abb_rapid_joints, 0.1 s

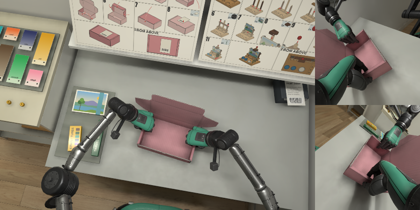R joints 61 42 -55 94 85 -72 -40, 515 -106 850, -1 -5 -100, 19 98 -5, 0, tips 16 35 123, 17 53 123, 7 45 63, -10 43 56, -22 41 51. L joints 71 32 -61 71 96 -81 -68, 555 109 849, 0 5 -100, 15 99 5, 0, tips 15 -35 123, 17 -53 123, 7 -45 63, -10 -43 56, -22 -41 51. Torso joints 226. Base. Camera 309 20 2018, 29 4 -95, 13 -99 0
T_ROB_R: MoveAbsJ [61.2,41.8,-55.3,93.6,84.5,-71.7,-39.6], vmax, fine, tool0;
T_ROB_R: g_MoveTo 0.0;
T_ROB_R: Set_thumb [15.9,35.3,122.8];
T_ROB_R: Set_index [16.8,53.0,122.9];
T_ROB_R: Set_middle [6.5,44.8,63.2];
T_ROB_R: Set_ring [-9.8,43.0,56.1];
T_ROB_R: Set_little [-21.8,41.3,50.8];
T_ROB_L: MoveAbsJ [71.4,31.8,-61.2,70.6,95.7,-81.1,-67.7], vmax, fine, tool0;
T_ROB_L: g_MoveTo 0.0;
T_ROB_L: Set_thumb [15.4,-35.4,123.1];
T_ROB_L: Set_index [16.8,-53.1,122.9];
T_ROB_L: Set_middle [6.6,-44.8,62.7];
T_ROB_L: Set_ring [-9.9,-42.9,55.9];
T_ROB_L: Set_little [-22.0,-41.5,51.3];
Set_torso [225.6];
Set_base [0.0,0.0,0.0];

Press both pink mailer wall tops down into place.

T_ROB_R: MoveAbsJ [61.3,41.7,-55.5,93.9,84.3,-71.7,-39.2], vmax, fine, tool0;
T_ROB_R: Set_thumb [20.3,70.4,105.0];
T_ROB_R: Set_index [22.9,24.4,104.6];
T_ROB_R: Set_middle [6.5,44.8,63.4];
T_ROB_R: Set_ring [-9.9,43.4,56.5];
T_ROB_R: Set_little [-21.5,41.3,50.7];
T_ROB_L: MoveAbsJ [71.2,32.1,-61.2,71.1,95.8,-81.0,-67.7], vmax, fine, tool0;
T_ROB_L: Set_thumb [20.3,-71.4,103.9];
T_ROB_L: Set_index [23.2,-24.1,104.9];
T_ROB_L: Set_middle [6.5,-44.9,63.4];
T_ROB_L: Set_ring [-10.0,-43.1,55.6];
T_ROB_L: Set_little [-21.7,-41.5,51.3];
Set_base [19.4,-17.7,4.3];
